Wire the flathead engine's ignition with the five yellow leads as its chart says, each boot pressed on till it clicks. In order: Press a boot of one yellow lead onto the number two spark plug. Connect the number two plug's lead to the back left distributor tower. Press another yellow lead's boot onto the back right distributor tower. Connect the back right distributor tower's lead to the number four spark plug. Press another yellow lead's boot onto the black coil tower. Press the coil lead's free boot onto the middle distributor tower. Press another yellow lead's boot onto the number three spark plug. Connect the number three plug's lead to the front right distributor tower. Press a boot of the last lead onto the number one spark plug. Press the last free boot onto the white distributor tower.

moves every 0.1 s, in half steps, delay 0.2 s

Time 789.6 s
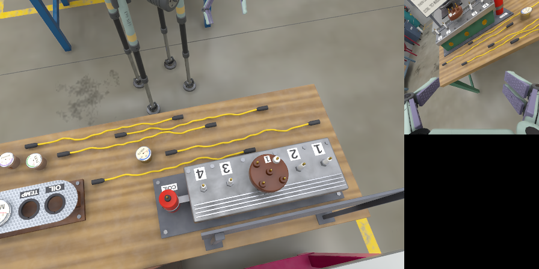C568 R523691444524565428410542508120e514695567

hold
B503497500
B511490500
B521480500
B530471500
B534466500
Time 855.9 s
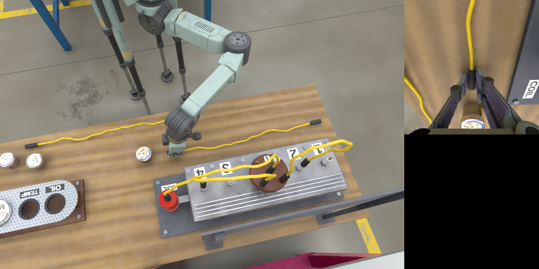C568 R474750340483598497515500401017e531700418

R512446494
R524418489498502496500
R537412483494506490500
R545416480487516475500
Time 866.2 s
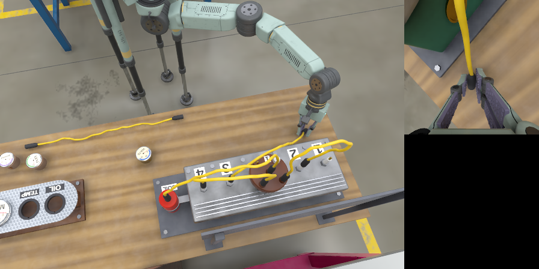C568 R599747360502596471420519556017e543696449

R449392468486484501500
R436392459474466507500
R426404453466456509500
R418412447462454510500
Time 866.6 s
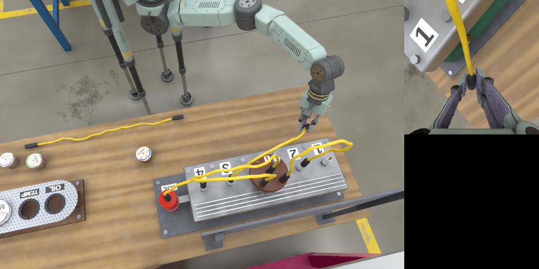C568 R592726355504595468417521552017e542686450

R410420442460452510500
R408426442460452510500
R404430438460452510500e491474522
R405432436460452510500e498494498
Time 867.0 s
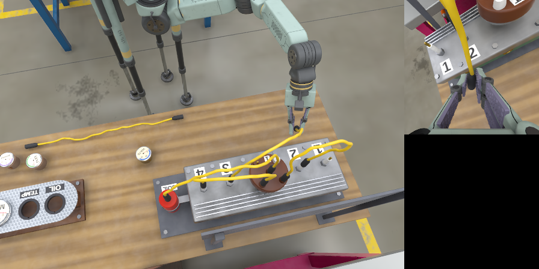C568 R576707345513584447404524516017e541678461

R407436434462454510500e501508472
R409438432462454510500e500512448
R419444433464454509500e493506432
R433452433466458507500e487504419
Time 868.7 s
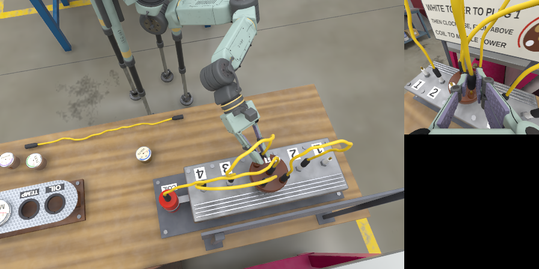C568 R541684314549551429418500443017e537678440

R500526500
R500520502
R500518502
R500520500
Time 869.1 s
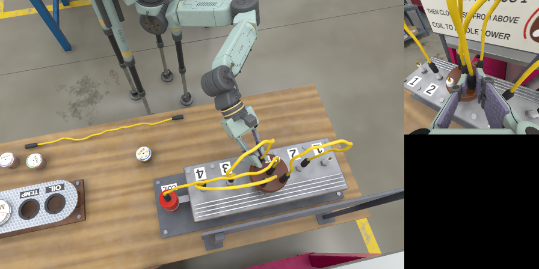C568 R541690314548553430418500443017e537681440

R502526498
R502528498
R502538498
R502546496
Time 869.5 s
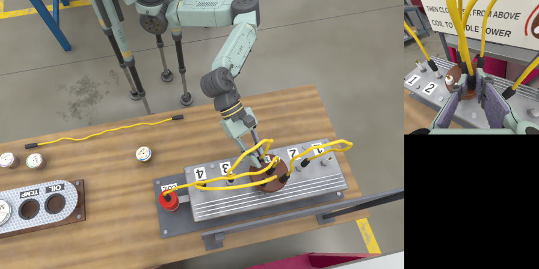C568 R541692314549552430418500443017e538682441

R502542496
hold
hold
hold
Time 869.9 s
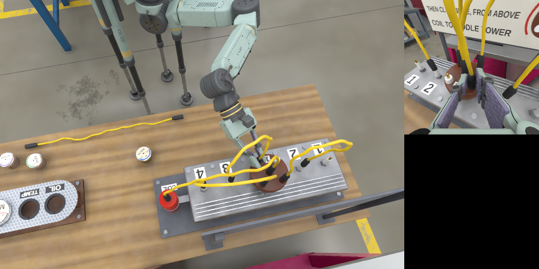C568 R541694314549550428418499443017e539684441

hold
hold
R502520498
R500502500508500504511
R500500500
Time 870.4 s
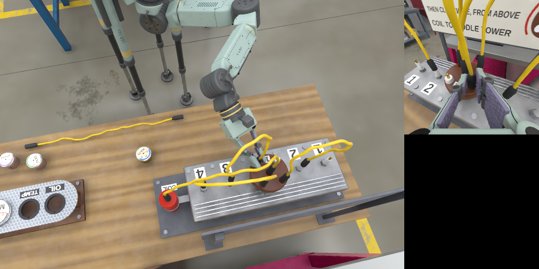C568 R541694314549550428418499443017e539684441

hold
hold
hold
hold
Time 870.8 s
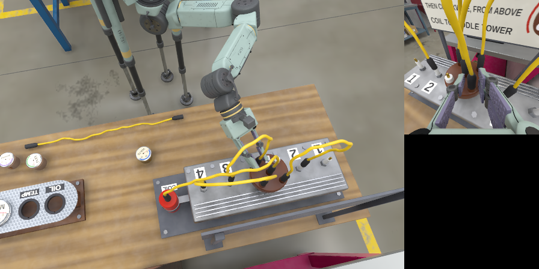C568 R541694314548553430418500443028e538683441

R485490519
R468484539502504498500
R454486554512516494500
R448498558524530491504
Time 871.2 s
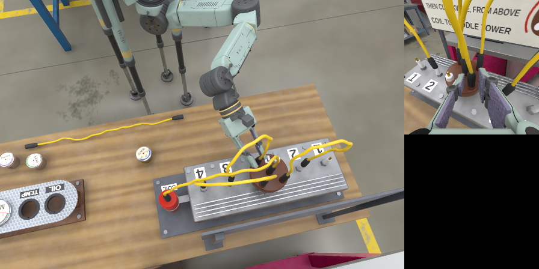C568 R540693315548553430418500443028e538682442

R440510560533542487500
R433520561537546487500
R431530561537548487500
R432536559539550486500
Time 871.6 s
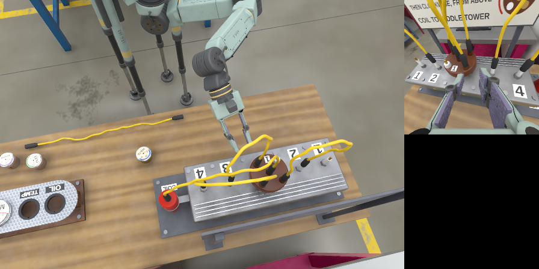C568 R528692329537561430408514464032e539679451

R434540557539550486500
R434542555539548488500
R436544555539548488500
R436548555539550486500
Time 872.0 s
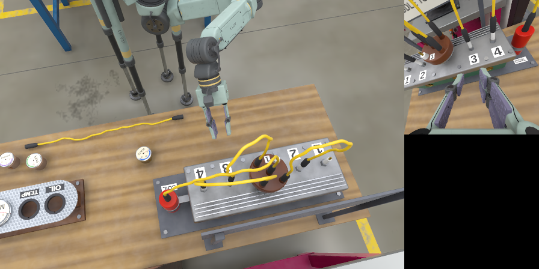C568 R514700341521576438404529503032e540677456

R436550553539548486500
R436550551539548488500
R438550550539548488500
R438550552539550486500
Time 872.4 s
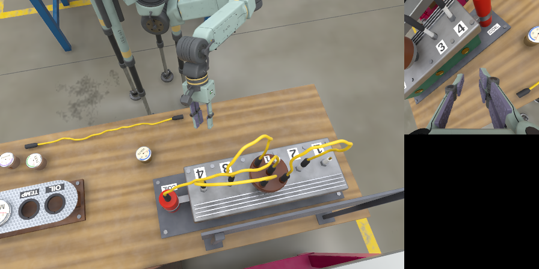C568 R502708351512587452413533538032e540677455

R438552552537548485500
R440550552537546487500
R440552552539548488500
R442552550537548485500
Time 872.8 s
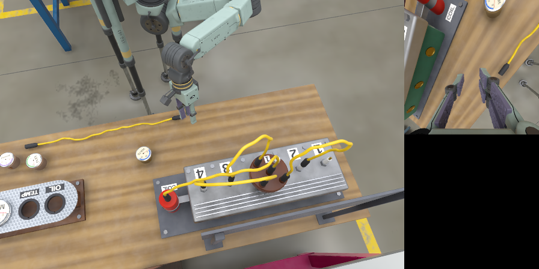C568 R488720363509597476439524576032e538676448

R448552546535544487500
R456548538530538489500
R467546531522528493500
R479536521510514496500
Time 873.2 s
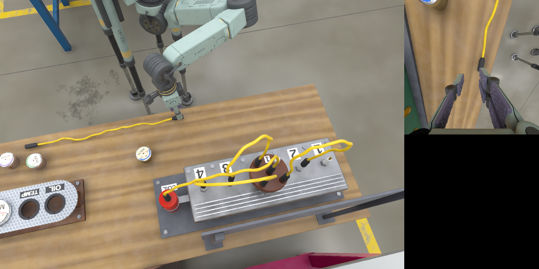C568 R477730373514599498469507595032e534675437

R490522512504504498500
R496508504
hold
hold
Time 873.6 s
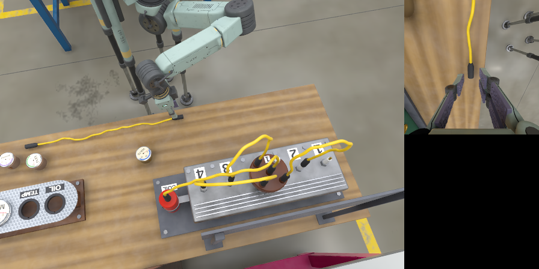C568 R473737376517598504479500598032e532676431

R504520498
R508540498
R510552498
R508548500e510530498
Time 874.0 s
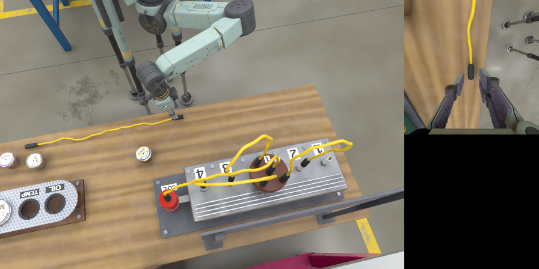C568 R473739376517598504478500598032e533677431

R506540500
R504526500
R502512500
hold
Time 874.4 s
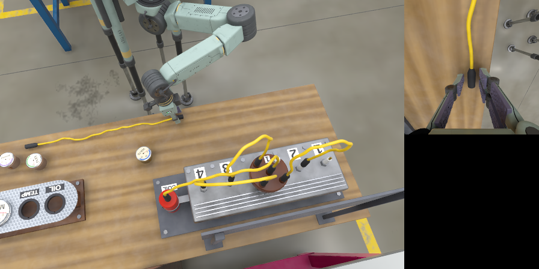C568 R475748376517598504478500598032e534682431

hold
R500500500500500500468
hold
hold
hold
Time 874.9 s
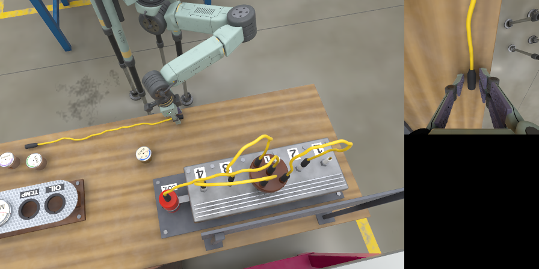C568 R475749376517598504478500598032e535683431

hold
hold
hold
hold
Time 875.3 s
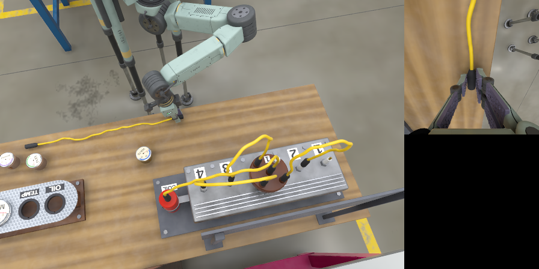C568 R475749376517598504478500598018e535683431

hold
hold
R510478496
R524456489496496502500
R547440480484486507500
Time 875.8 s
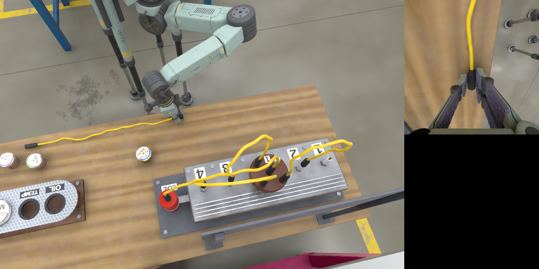C568 R475749376517598504478500598017e535683431

R567438473470474511500
R586438463459464514500
R592444460457462516500
R600446456455460516500
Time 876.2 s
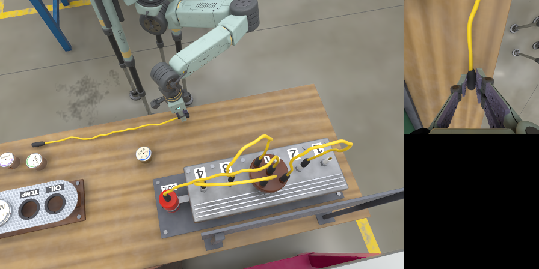C568 R484739372513599494469510595017e538681442

R602450456457460514500
R602452456457460514500
R604454456455460516500
R606454456453462516500
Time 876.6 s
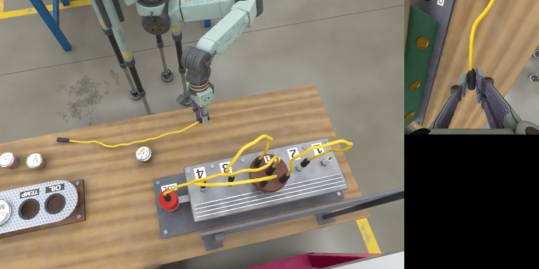C568 R504727364507594467442531575017e543687461

R608456456453460514500
R606458454455460514500e505552530
R604460456455462516500
R606460454455460516500
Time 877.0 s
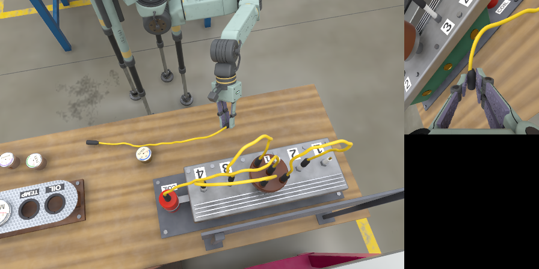C568 R526718354510580441420542544017e545696473

R608458454455460516500
R604460454455460514500
R606460454455460514500
R608462452453460516500
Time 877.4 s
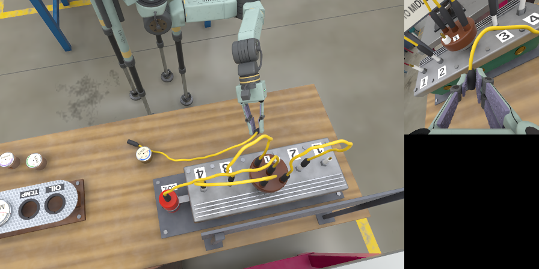C568 R548709345521561423408539506017e545706475

R604462452455460516500
R604464450455460514500
R602466450455460514500
R596474450457462514500
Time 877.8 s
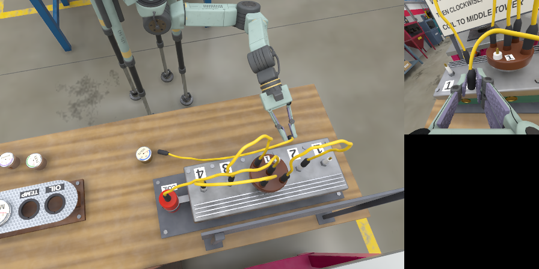C568 R571701336538539416408524469017e546715470

R582480453463468513500
R564488459478480507500
R548496464
R523500479
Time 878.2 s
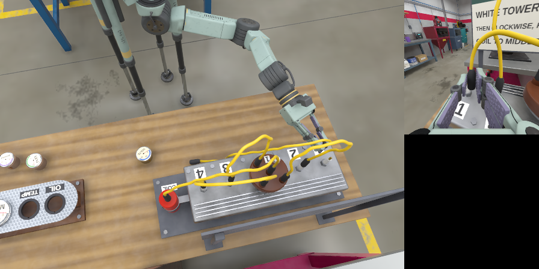C568 R589695328555522419417505445017e544723455

R504500488
hold
hold
hold
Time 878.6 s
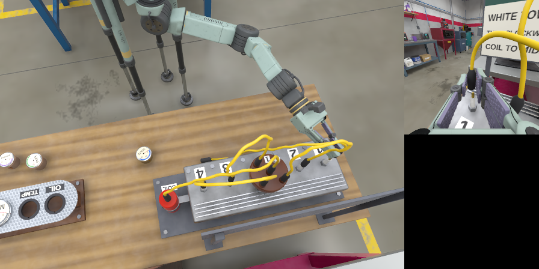C568 R598694322559517421420499440017e543723450

hold
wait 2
R498500500
hold
hold
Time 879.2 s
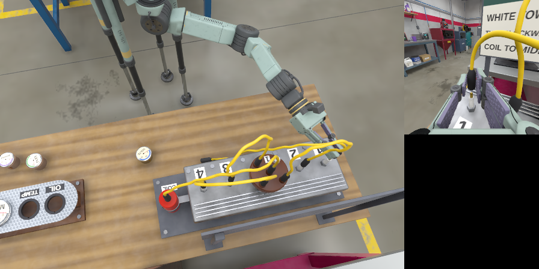C568 R598694322559517421420500440017e543723449

hold
hold
R500510500
R500520500
R500524500
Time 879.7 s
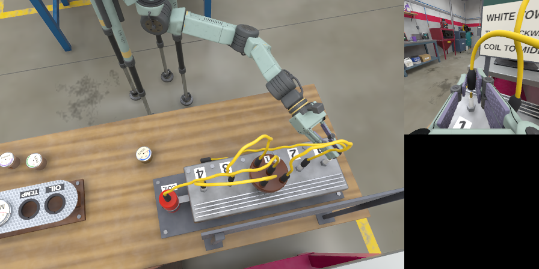C568 R597694322559517421420500440017e543723449

R500520500
R500518500
R500518500
R500520500
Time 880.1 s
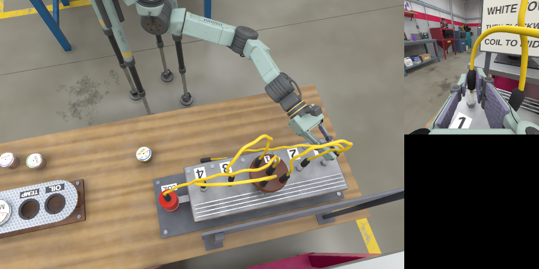C568 R597699322559517421420499440017e543726450

R500526500
R500534498
R500540498
R500540498e500506506
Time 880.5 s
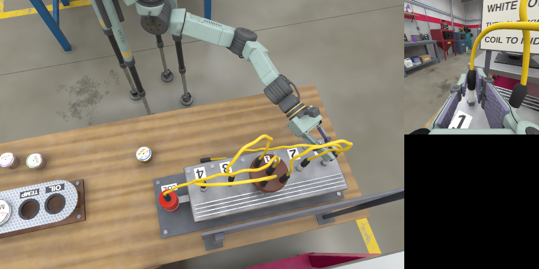C568 R597701322560515421420500440017e542729450

hold
hold
R500516498
R500502498506500506511
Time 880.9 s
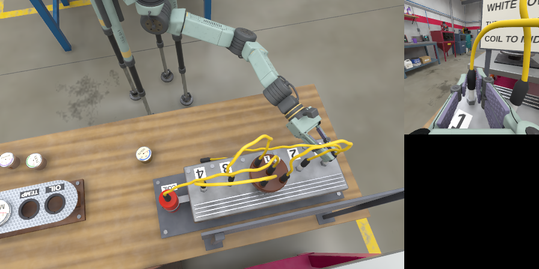C568 R597702322560514421420500440017e542730451

R498500498
hold
R500496502
hold
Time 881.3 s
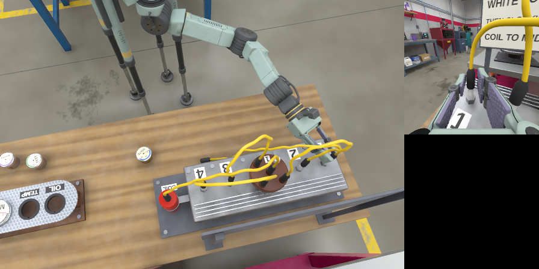C568 R597703321559517421420499440027e542729451

hold
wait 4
R502502502
hold
hold
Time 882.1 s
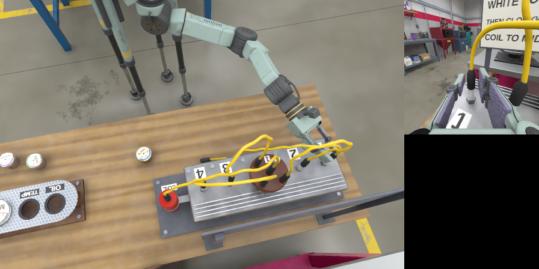C568 R597702322559517421420499440028e542728451

hold
R483496517
R466492539
R445490562504496510500
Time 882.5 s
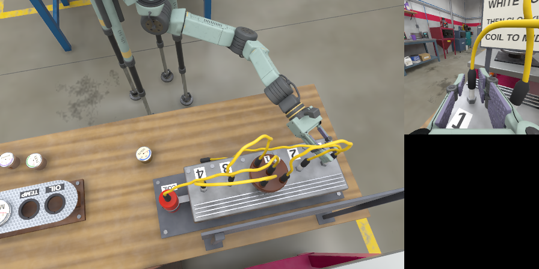C568 R598702322559517421420499440028e542728451

R429492571507492520504e506496546
R409498572511490526500
R395506570515488531500
R386516557517488535500
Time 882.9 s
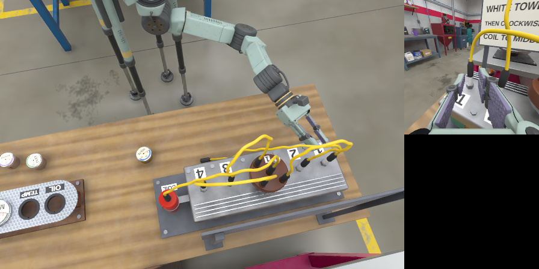C568 R587701333560523423422495438028e543730459

R380524545515486535500
R375534531515486535500
R375542515517488535500
R378548499517488535500e500460446
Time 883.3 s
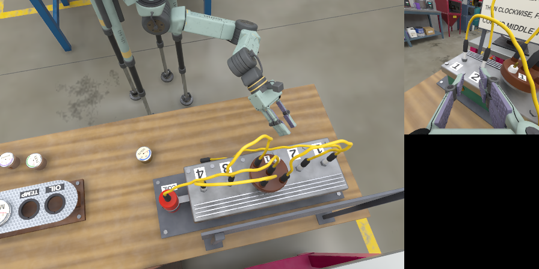C568 R568703344559541430428486432032e544728461

R374552489517488535500e504424452
R377556483515486535500e504406458
R379558479515486535500e496410448
R385558477515488535500
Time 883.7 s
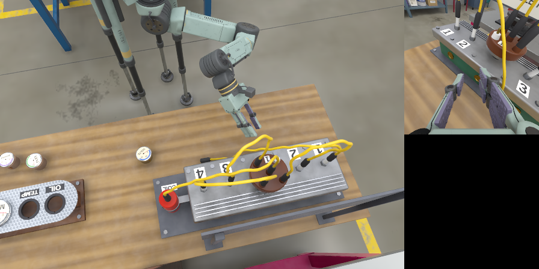C568 R539713346552562441441477423032e544720451

R387560475515488535500
R393562476515490533500
R411556478513490527500
R437548481507494518500
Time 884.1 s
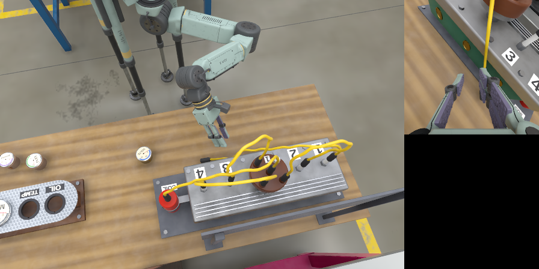C568 R518723342541577452453473416032e541711437

R461540482504498510500
R482524489
R494508496500500502500
hold
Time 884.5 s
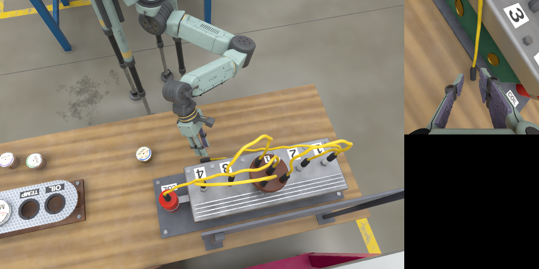C568 R501734338531586460463472412032e536715427

hold
R508518492
R515534483e513440521
R517544479
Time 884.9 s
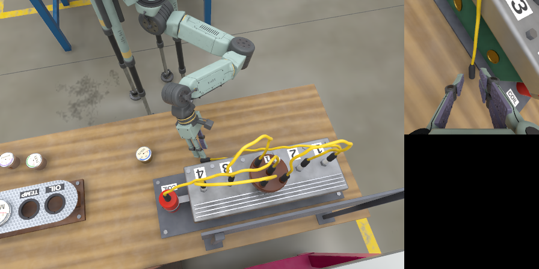C568 R500736337530587460463472411032e536716426

R517538481
R511538484
R510526488
hold
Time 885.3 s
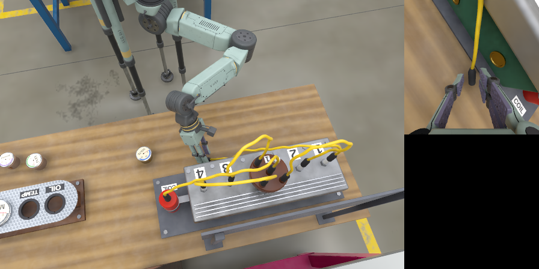C568 R502743334530587460463472411032e538710428

R500502498
hold
R500502500500500500468
hold
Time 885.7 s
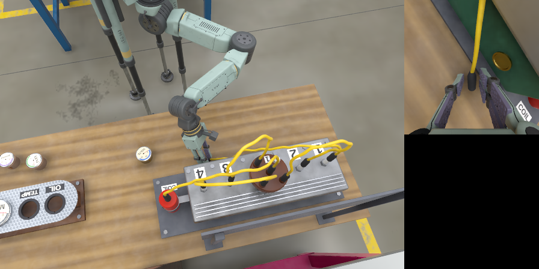C568 R504747332530587460463472411032e538712428

hold
hold
hold
hold
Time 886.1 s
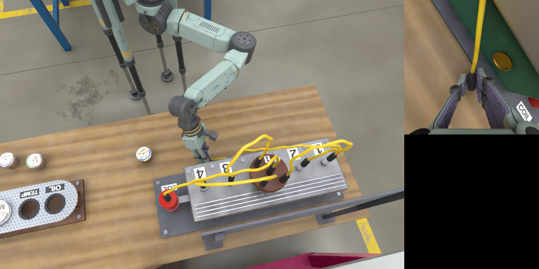C568 R504748332530587460463472411018e538712428

hold
hold
hold
hold
